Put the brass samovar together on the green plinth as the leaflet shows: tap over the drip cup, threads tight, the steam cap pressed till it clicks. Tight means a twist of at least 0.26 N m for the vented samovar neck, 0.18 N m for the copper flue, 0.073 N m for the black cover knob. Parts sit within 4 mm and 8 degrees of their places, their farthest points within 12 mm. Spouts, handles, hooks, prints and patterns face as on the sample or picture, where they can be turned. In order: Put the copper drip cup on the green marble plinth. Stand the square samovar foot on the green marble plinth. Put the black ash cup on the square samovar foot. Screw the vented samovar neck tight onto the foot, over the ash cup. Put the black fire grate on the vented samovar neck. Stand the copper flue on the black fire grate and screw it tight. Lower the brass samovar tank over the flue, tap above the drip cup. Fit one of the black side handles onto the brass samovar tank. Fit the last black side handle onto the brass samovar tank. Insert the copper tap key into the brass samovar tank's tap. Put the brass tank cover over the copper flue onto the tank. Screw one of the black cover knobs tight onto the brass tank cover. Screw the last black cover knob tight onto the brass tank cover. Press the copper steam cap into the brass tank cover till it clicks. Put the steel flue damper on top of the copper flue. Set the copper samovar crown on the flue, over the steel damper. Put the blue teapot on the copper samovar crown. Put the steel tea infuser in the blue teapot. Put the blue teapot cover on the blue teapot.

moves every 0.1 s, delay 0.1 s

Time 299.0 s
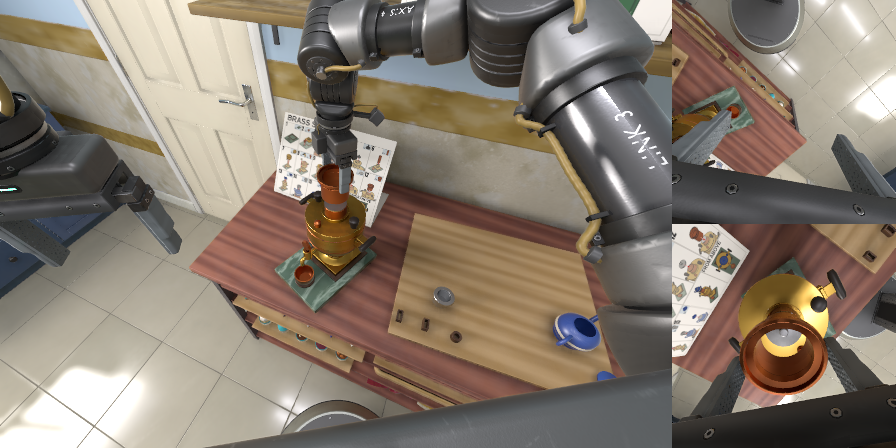C549 R498601372500600500543500410084e545516333 L439562293500600500401500485110e379487270

R501504499
R500506499
R499506499
R500505500
R500505500
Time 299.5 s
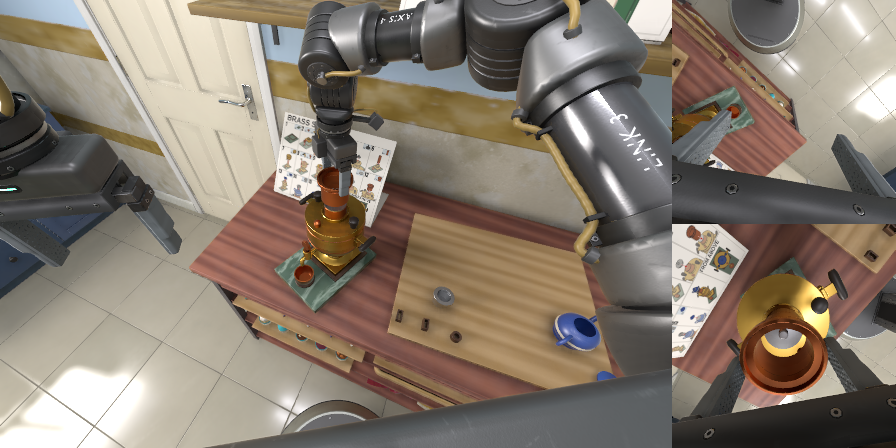C549 R498604372500600500543500410084e545517334 L439562293500600500401500485110e379487270

R501505500
R500505500
R500505500
R500505500
R500506499
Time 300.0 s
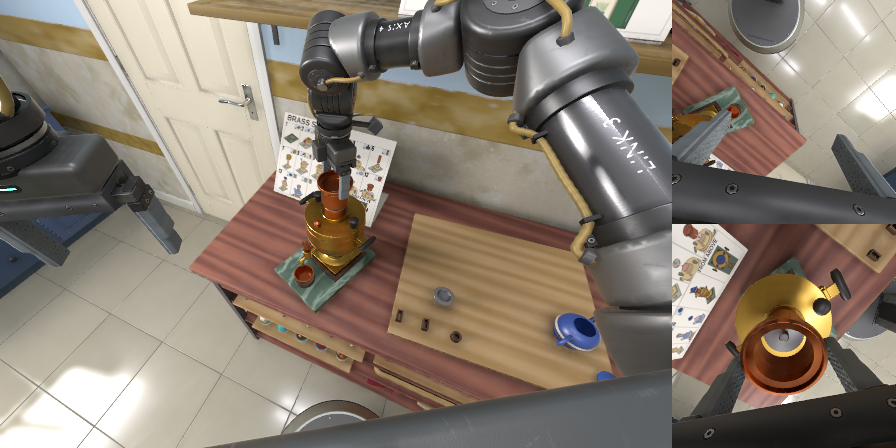C549 R498606372500600500543500410084e545519335 L439562293500600500401500485110e379487270

R500506499
R500506499
R501505500
R501505500
R500505500
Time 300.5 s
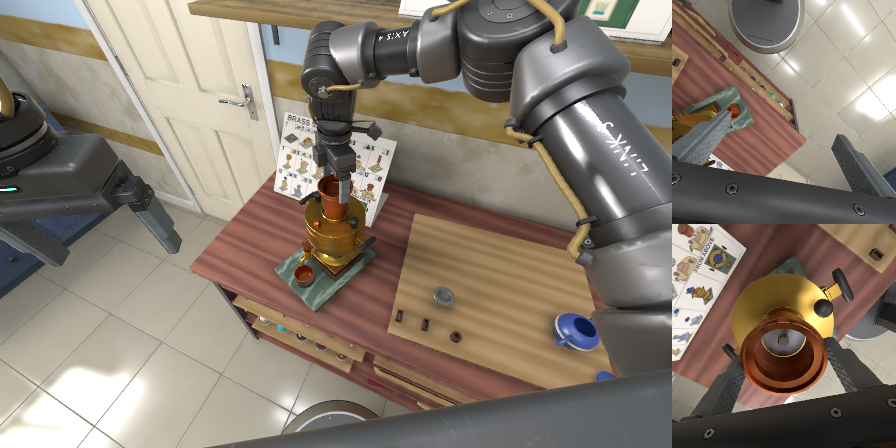C549 R498609372500600500543500410084e545521335 L439562293500600500401500485110e379487270

R500505500
R500505500
R500505500
R500506499
R500506499
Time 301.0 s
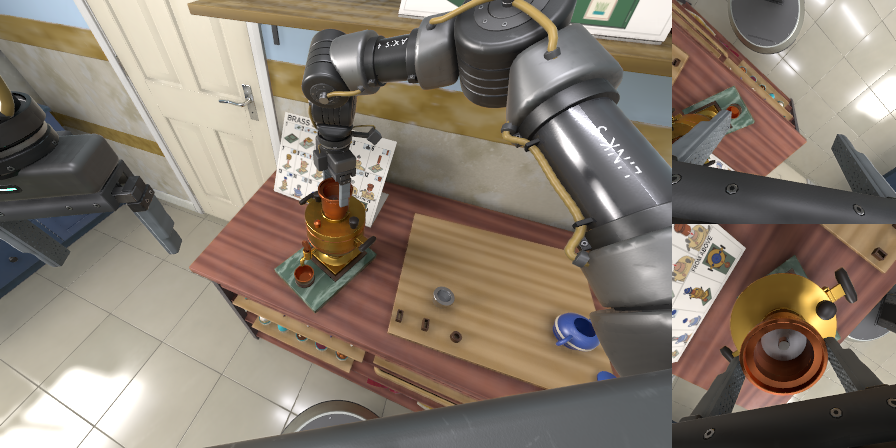C549 R498612372500600500543500410084e545523336 L439562293500600500401500485110e379487270

R500505500
R500505500
R500505500
R500505499
R500505499
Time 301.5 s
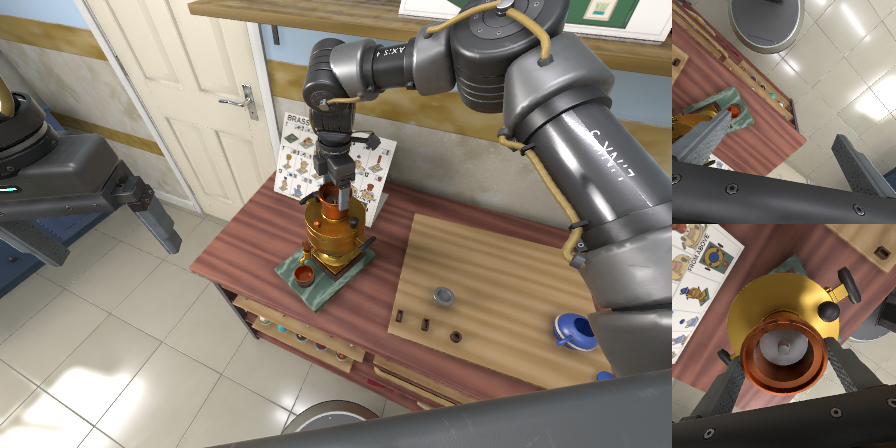C549 R498615372500600500543500410084e545525336 L439562293500600500401500485110e379487270

hold
R500499500
hold
hold
hold
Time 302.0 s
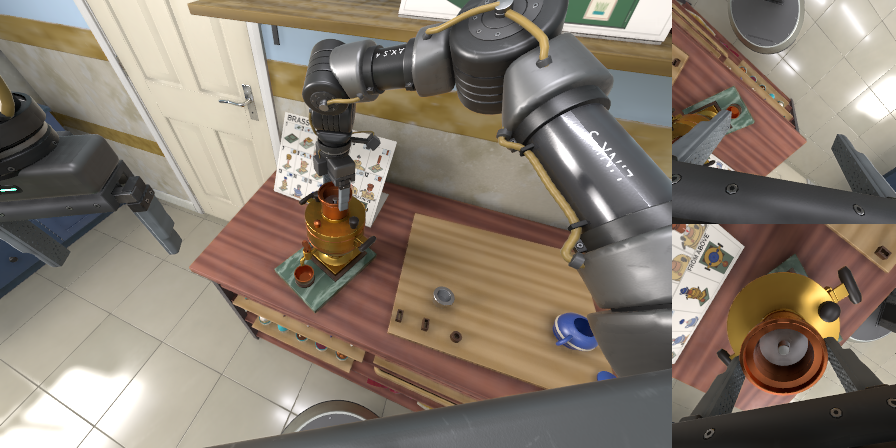C549 R498615372500600500543500410084e545525337 L439562293500600500401500485110e379487270

hold
hold
R500500499500500500513
hold
hold
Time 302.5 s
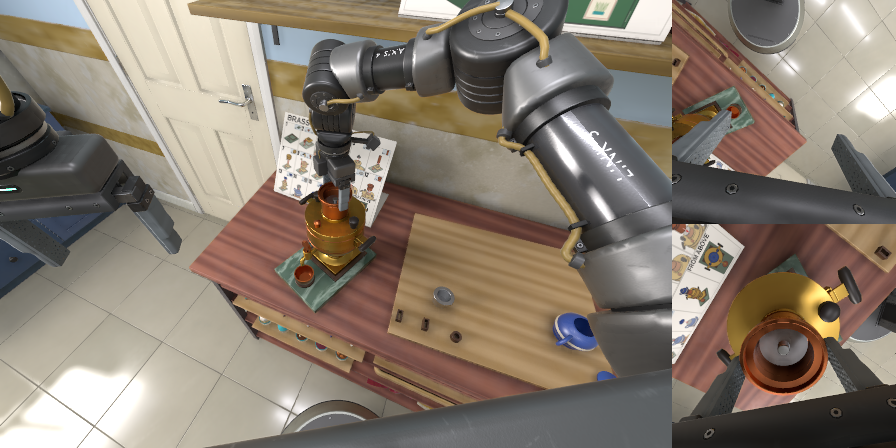C549 R498615372500600500543500410085e545525337 L439562293500600500401500485110e379487270

R501499500
R501498500
R501491500
R503483498
R515476493
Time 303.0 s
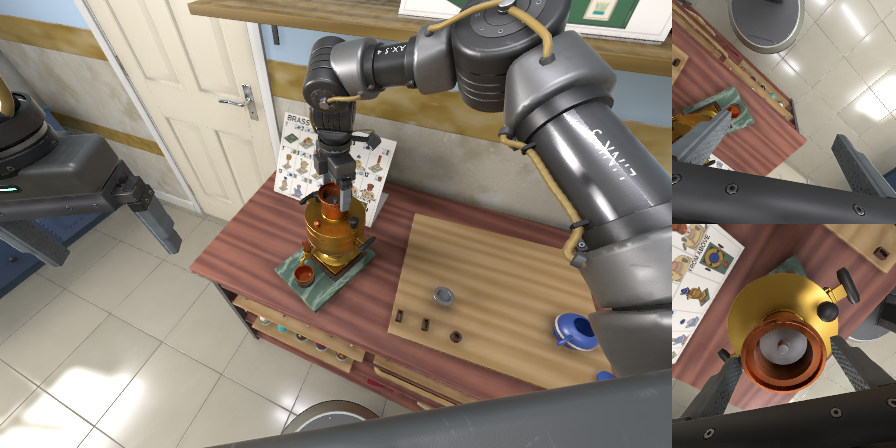C549 R498613372500600500543500410097e545525336 L439562293500600500401500485110e379487270

R530476487501500500512
R546482482
R555490478500499500500
R559498476e563490494
R558503476e562494491
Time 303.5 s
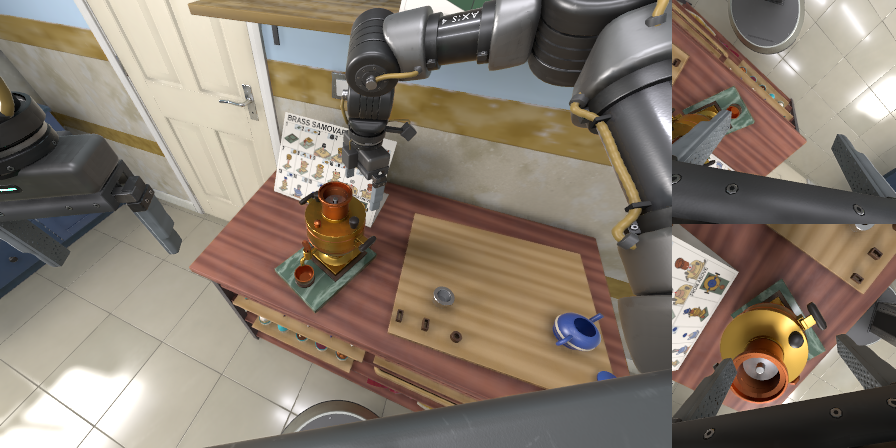C549 R516605365500600501543501410109e564517336 L439562293500600500401500485110e379487270

R557508476e560498489
R556511476499500500500
R557513476
R557515476
R557516476
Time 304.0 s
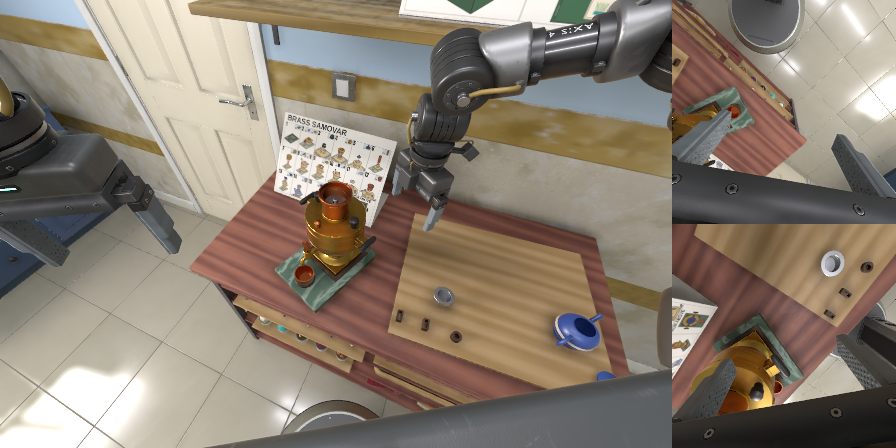C549 R544610354500600500544501410109e593517331 L439562293500600500401500485110e379487270

R556518477e551512478
R556519477e550513475
R554520477e547515473
R554521477
R554522477500499500500
